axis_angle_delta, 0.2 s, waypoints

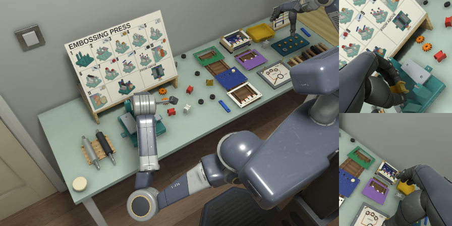R 479 -349 334, 0 0 -100, 100 0 0, 96, tips 15 -12 123, 21 106 124, 4 106 125, -13 107 122, -28 104 102. L 491 293 173, 4 -1 -100, -94 33 -4, 16, tips 15 -24 127, 22 -55 122, 5 -56 120, -15 -114 118, -33 -106 101. Base. Camera -153 575 1124, 50 -30 -81, -52 -86 0

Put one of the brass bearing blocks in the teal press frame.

right position: 0.0 0.0 0.0
left position: -0.7 0.3 -1.0; rotation: 0.06 0.21 0.98 10.7; gripper: 0.1; thumb: 0.0 -0.9 -0.1; index: -0.1 0.4 -0.1; middle: 0.0 0.3 -0.2; ring: 0.0 0.0 0.0; little: 0.0 0.1 0.1
base: 0.0 0.0 0.0
